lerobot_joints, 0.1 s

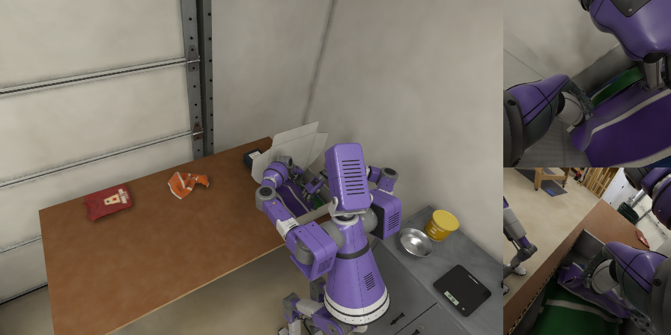R joints 94 65 -71 120 103 -63 -42, 398 -147 123, 0 0 -100, 0 100 0, 0, tips 13 46 121, 22 56 124, 4 57 125, -13 52 122. L joints 110 4 -88 62 104 -58 -38, 541 -150 123, 0 0 -100, 0 100 0, 0, tips 16 -45 122, 23 -57 125, 2 -54 124, -13 -50 122. Torso joints 409. Base. Camera -298 755 1390, 58 -41 -70, -51 -86 8
{"right_j1.pos": 93.5, "right_j2.pos": 64.9, "right_j3.pos": -71.4, "right_j4.pos": 119.8, "right_j5.pos": 103.2, "right_j6.pos": -63.1, "right_j7.pos": -42.1, "right_grip.pos": 0, "right_thumb_x.pos": 12.6, "right_thumb_y.pos": 45.9, "right_thumb_z.pos": 120.8, "right_index_x.pos": 21.7, "right_index_y.pos": 55.7, "right_index_z.pos": 124.4, "right_middle_x.pos": 4.0, "right_middle_y.pos": 56.9, "right_middle_z.pos": 124.6, "right_ring_x.pos": -12.5, "right_ring_y.pos": 52.4, "right_ring_z.pos": 122.1, "left_j1.pos": 110.3, "left_j2.pos": 3.8, "left_j3.pos": -87.5, "left_j4.pos": 62.5, "left_j5.pos": 103.9, "left_j6.pos": -57.5, "left_j7.pos": -38.1, "left_grip.pos": 0, "left_thumb_x.pos": 16.1, "left_thumb_y.pos": -45.4, "left_thumb_z.pos": 121.8, "left_index_x.pos": 23.2, "left_index_y.pos": -57.4, "left_index_z.pos": 125.4, "left_middle_x.pos": 2.3, "left_middle_y.pos": -53.8, "left_middle_z.pos": 124.0, "left_ring_x.pos": -12.7, "left_ring_y.pos": -50.3, "left_ring_z.pos": 121.9, "t1.pos": 408.9, "forward.pos": 0.0, "left.pos": 0.0, "turn_left.pos": 0.0}

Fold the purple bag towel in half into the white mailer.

{"right_j1.pos": 91.2, "right_j2.pos": 66.5, "right_j3.pos": -71.7, "right_j4.pos": 118.7, "right_j5.pos": 103.3, "right_j6.pos": -61.9, "right_j7.pos": -45.8, "right_grip.pos": 0, "right_thumb_x.pos": 19.3, "right_thumb_y.pos": 73.5, "right_thumb_z.pos": 105.3, "right_index_x.pos": 19.5, "right_index_y.pos": 35.0, "right_index_z.pos": 114.3, "right_middle_x.pos": 4.1, "right_middle_y.pos": 46.8, "right_middle_z.pos": 119.3, "right_ring_x.pos": -12.5, "right_ring_y.pos": 52.8, "right_ring_z.pos": 121.9, "left_j1.pos": 108.6, "left_j2.pos": 1.2, "left_j3.pos": -87.8, "left_j4.pos": 59.3, "left_j5.pos": 102.9, "left_j6.pos": -56.3, "left_j7.pos": -39.1, "left_grip.pos": 0, "left_thumb_x.pos": 20.6, "left_thumb_y.pos": -75.8, "left_thumb_z.pos": 103.6, "left_index_x.pos": 19.2, "left_index_y.pos": -34.9, "left_index_z.pos": 114.7, "left_middle_x.pos": 4.2, "left_middle_y.pos": -44.1, "left_middle_z.pos": 119.0, "left_ring_x.pos": -12.7, "left_ring_y.pos": -50.2, "left_ring_z.pos": 121.9, "t1.pos": 408.8, "forward.pos": 0.0, "left.pos": 0.0, "turn_left.pos": 0.0}
